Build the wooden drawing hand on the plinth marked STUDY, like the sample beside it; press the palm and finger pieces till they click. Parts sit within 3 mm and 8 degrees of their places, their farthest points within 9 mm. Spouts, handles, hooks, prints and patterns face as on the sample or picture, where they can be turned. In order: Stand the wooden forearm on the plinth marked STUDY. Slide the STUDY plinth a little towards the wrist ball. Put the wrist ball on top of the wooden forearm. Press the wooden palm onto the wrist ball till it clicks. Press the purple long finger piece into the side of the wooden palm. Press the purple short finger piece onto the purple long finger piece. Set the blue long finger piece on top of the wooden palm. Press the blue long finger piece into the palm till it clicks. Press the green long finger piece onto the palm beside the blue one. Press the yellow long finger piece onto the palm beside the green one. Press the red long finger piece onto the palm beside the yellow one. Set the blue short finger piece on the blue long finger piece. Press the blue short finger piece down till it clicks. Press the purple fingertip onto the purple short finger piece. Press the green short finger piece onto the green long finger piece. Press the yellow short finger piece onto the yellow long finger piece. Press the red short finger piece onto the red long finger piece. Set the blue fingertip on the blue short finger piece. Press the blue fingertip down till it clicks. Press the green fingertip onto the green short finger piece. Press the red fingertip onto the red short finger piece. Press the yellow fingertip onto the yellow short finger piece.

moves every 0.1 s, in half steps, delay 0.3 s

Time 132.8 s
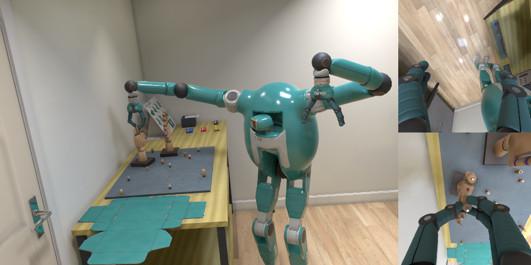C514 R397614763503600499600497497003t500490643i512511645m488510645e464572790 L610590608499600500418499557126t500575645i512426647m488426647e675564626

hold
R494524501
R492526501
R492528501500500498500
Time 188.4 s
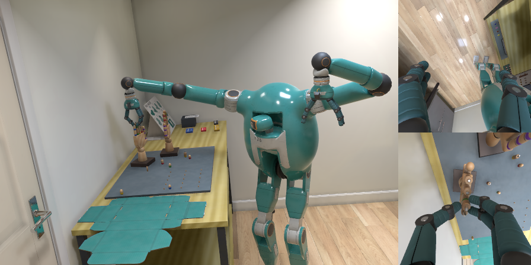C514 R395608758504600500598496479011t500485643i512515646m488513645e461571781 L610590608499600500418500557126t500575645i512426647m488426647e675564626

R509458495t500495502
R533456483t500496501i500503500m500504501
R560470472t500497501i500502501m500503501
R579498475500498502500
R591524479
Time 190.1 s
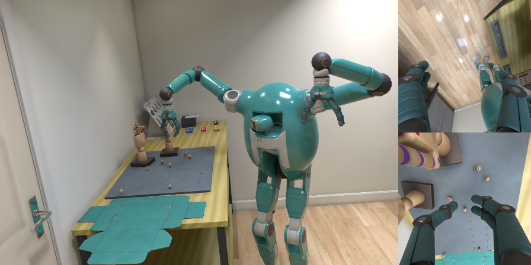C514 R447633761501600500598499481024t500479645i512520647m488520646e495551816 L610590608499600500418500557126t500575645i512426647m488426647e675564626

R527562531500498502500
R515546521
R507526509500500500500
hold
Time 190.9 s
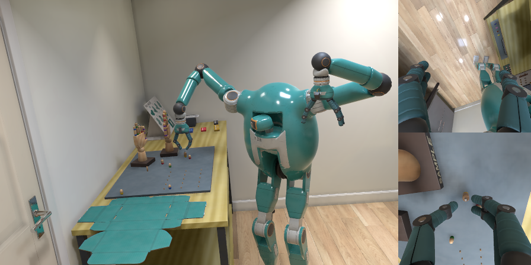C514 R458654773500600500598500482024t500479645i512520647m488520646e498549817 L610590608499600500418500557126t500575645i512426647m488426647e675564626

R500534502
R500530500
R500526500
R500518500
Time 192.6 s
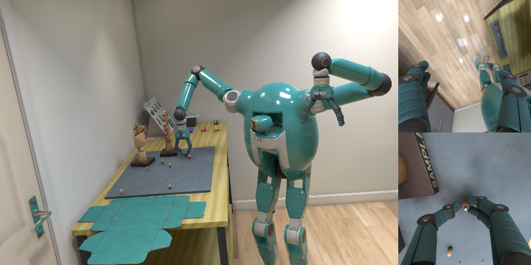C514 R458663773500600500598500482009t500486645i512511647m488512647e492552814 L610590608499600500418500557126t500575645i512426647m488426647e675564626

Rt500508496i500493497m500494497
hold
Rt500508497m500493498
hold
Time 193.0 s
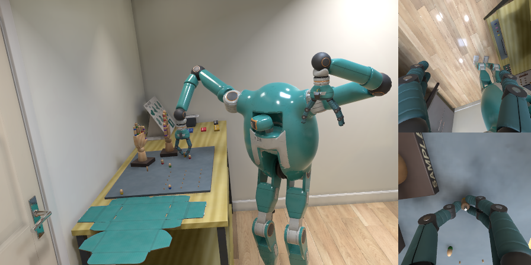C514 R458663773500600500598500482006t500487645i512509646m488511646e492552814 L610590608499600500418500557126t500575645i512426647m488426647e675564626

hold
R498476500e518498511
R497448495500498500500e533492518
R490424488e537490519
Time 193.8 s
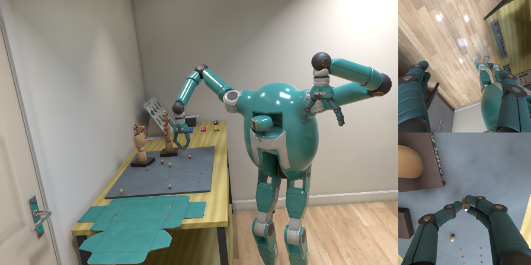C514 R456648770500600500599500484005t500487645i512509646m488511646e499550818 L610590608499600500418500557126t500575645i512426647m488426647e675565626

R446418460500492500500
R437422463500492500500
R431426466500492500500
R426428471500492500500
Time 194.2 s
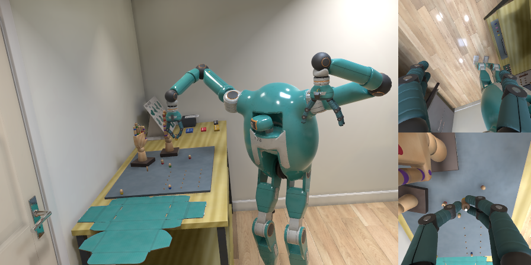C514 R446629762500600500599500490005t500487645i512509646m488511646e495551817 L610590608500600500418500557126t500575645i512426647m488426647e675565626

R421432476502492500500
R415436486502492500500
R412440495502492500500
R408446507500492502500
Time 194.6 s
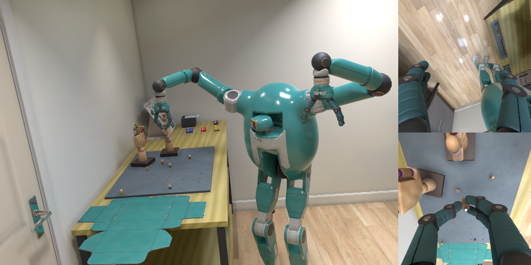C514 R431613756500600500600500496005t500487645i512509646m488511646e484556810 L610590608499600500418500557126t500575645i512426647m488426647e675565626

R406450516500492502500
R408460527
R415472532502496500500
R436488530
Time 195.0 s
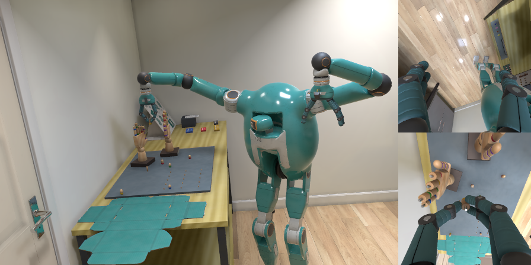C514 R411600757500600499600500503005t500487645i512509646m488511646e471563798 L610590608499600500418500557126t500575645i512426647m488426647e675564626

R459502524502498502500
R479504517
hold
hold
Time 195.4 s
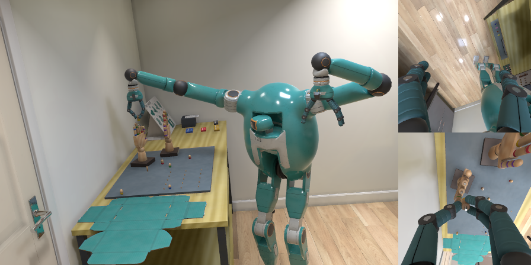C514 R398598762501600499600499505005t500487645i512509646m488511646e463568785 L610590608500600500418500557126t500575645i512426647m488426647e675565626

hold
R500512502500500498500
R501522504499500496500
R499526504499500494500
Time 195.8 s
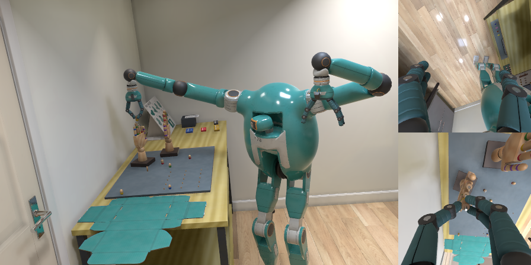C514 R397598763500600499600500505005t500487645i512509646m488511646e463568785 L610590608499600500418500557126t500575645i512426647m488426647e675564626

R500522502499500496500
R500518498498500498500
R500512500
R500510500
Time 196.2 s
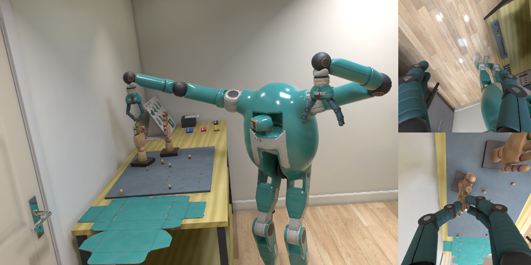C514 R397603764504600499600496505005t500487645i512509646m488511646e463569785 L610590608499600500418500557126t500575645i512426647m488426647e675565626

R500510500
hold
Ri500496499m500492497
hold
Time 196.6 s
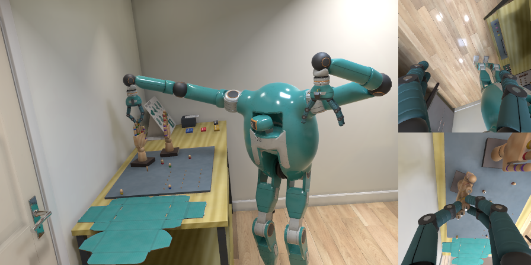C514 R397605764504600498600496505005t500487645i512509646m488511646e463570786 L610590608499600500418500557126t500575645i512426647m488426647e675565626

hold
R500502500t500514494i500489496m500487494
R498506500t500524487i500481491m500479489
R498510500t500528484i500478489m500476487
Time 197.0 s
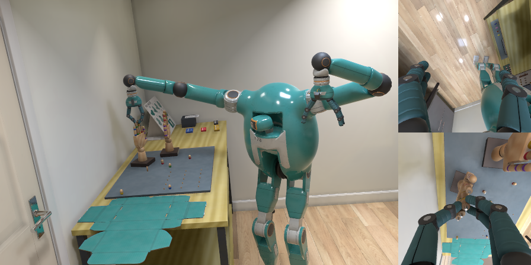C514 R397605764504600498600496505005t500487645i512509647m488511646e463570786 L610590608499600500418500557126t500575645i512426647m488426647e675565626

R498514500t500527484
R496516499i500478489
R496518499
R494520499t500525485
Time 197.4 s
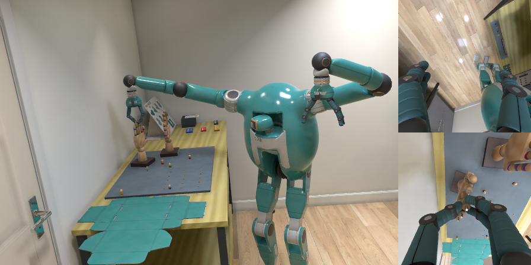C514 R397606764504600498600497505002t500490644i512508646m488509646e463570786 L610590608499600500418500557126t500575645i512426647m488426647e675564626

R494522501t500526485i500477488m500478489
hold
hold
hold
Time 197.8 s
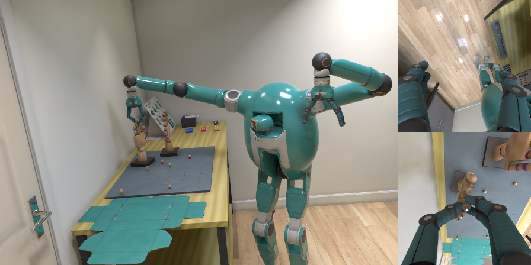C514 R397606763504600498600497505002t500490644i512508646m488509645e463570786 L610590608499600500418499557126t500575645i512426647m488426647e675564626

R496510499
R500500500t500520489i500482491m500483492
R500500500t500507497i500494498m500494498
Rt500499500i500501500m500501500
Rt500498500i500502500m500502500
Rt500498500i500503500m500503500
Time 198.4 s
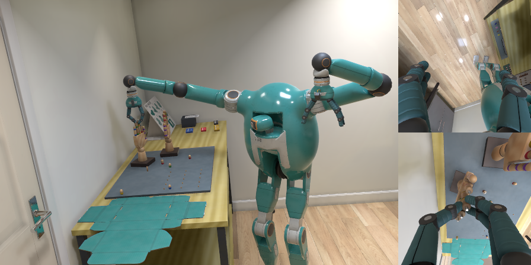C514 R397606763504600498600496505002t500489644i512508646m488509646e463570786 L610590608500600500418500557126t500575645i512426647m488426647e675565626

Rt500497500i500504500m500504500
R500500500
Ri500503500m500503500
Rt500501500i500503500
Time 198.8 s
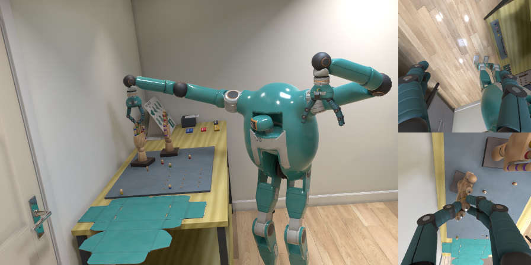C514 R397606763504600498600496505009t500486644i512511646m488512646e463570786 L610590608499600500418500557126t500575645i512426647m488426647e675564626

Rt500499500i500504500m500502500
Rt500498501m500502500
hold
Rt500498501
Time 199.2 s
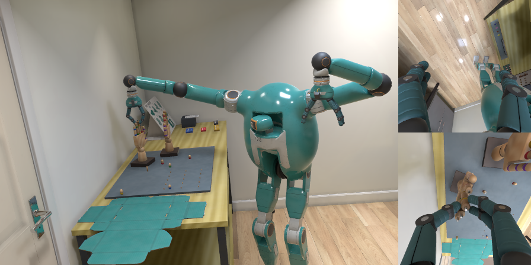C514 R397606763504600498600496505013t500485644i512515646m488515646e463570787 L610590608499600500418500557126t500575645i512426647m488426647e675564626

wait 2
R502476498t500496500i500503500m500504500
R509454495
R533458483m500503501
R560480472500500502500t500499500
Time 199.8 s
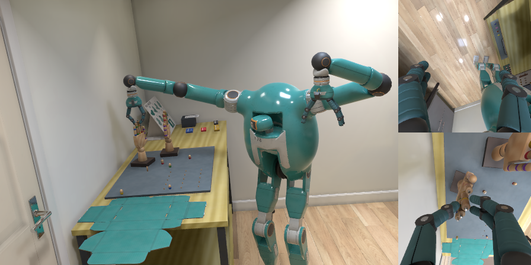C514 R397606763504600498600496505018t500482645i512517646m488517646e463570786 L610590608499600500418500557126t500575645i512426647m488426647e675565626

R574518470502498502500
R574556470
R566584473500498500500e544472552
R555596475
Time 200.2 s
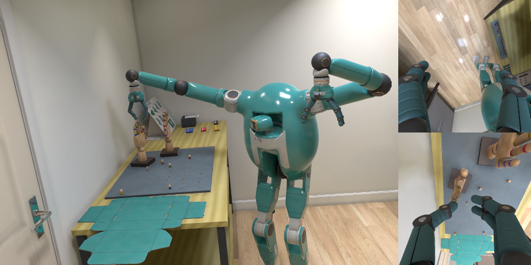C514 R406599759502600499600498506025t500478645i512520646m488521647e469565795 L610590608500600500418500557126t500575645i512426647m488426647e675564626

R544604479
R535604488500500500500
R528606491500498502500
R522606492
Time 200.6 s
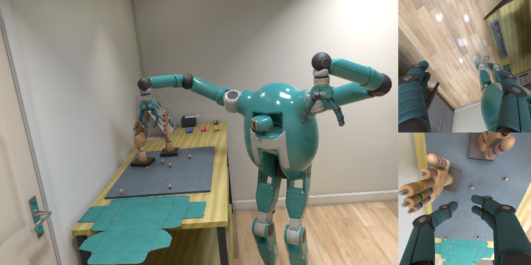C514 R419616754502600500600498507025t500478645i512520646m488520647e476560803 L610590608500600500418500557126t500575645i512426647m488426647e675565626

R515604494500498502500
R509598497
R504580499
R502558500
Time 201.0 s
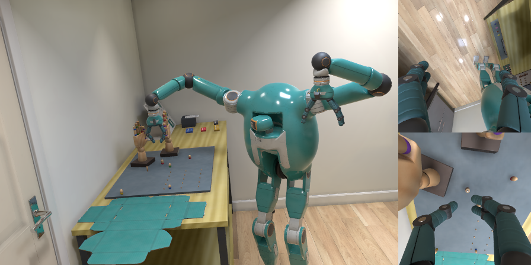C514 R424639752501600500600499507025t500478645i512520646m488520647e475561803 L610590608499600500418500557126t500575645i512426647m488426647e675565626

R500530500
hold
hold
hold
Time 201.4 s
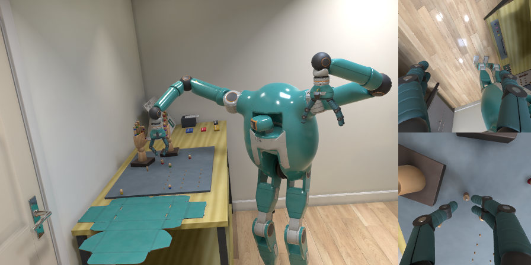C514 R425655751500600500600500507025t500478645i512520646m488520647e472564801 L610590608499600500418500557126t500575645i512426647m488426647e675565626

R501512496
R501526494
R503534494
R500530498
R500526500
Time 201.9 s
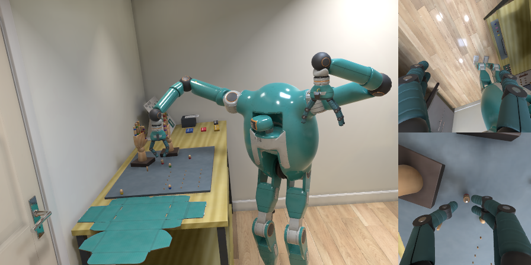C514 R425657751500600500600500507025t500478645i512520646m488520647e471565800 L610590608499600500418500557126t500575645i512426647m488426647e675565626

R500518500
R500510500
hold
hold
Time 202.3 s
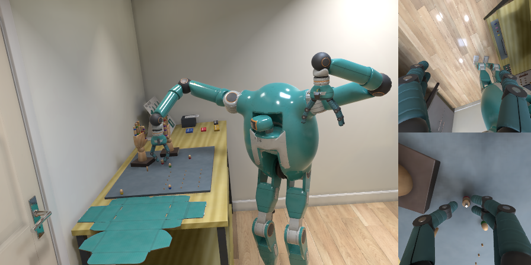C514 R425663750500600500600500507025t500478645i512520646m488520647e470568799 L610590608499600500418500557126t500575645i512426647m488426647e675565626

Rt500504500i500496500m500495500
Rt500505500i500495500m500494500
Rm500494500
Rt500505500i500495500m500494500
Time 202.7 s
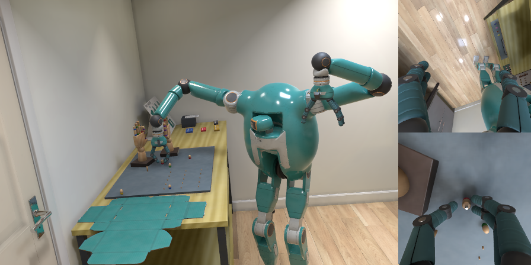C514 R425664750500600500600500507023t500479645i512520646m488520647e470568799 L610590608499600500418500557126t500575645i512426647m488426647e675565626

Rt500505500i500495500m500494500
Rt500505500i500495500
Rt500501500i500499500m500498499
Rt500504498i500497498m500496498
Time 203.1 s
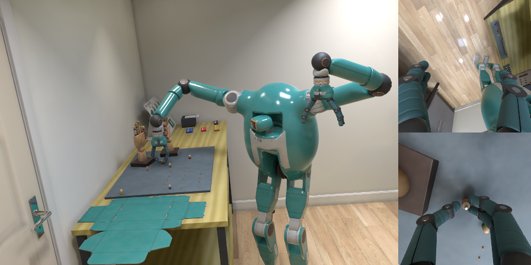C514 R425664750500600500600500507011t500485645i512514647m488512647e470568799 L610590608499600500418500557126t500575645i512426647m488426647e675565626

Rt500507497i500495498m500494498
Rt500508497i500494498m500494498
Ri500494498
Rt500506498m500496499
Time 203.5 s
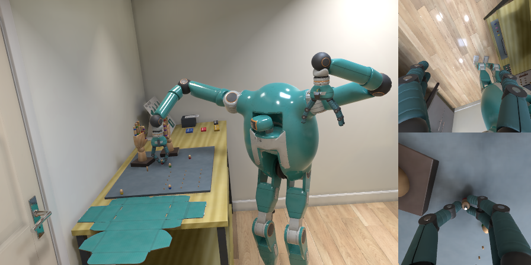C514 R425664750500600500600500507006t500487645i512512646m488510646e470568799 L610590608499600500418500557126t500575645i512426647m488426647e675565626

Rt500504498m500498499
hold
hold
R500474500
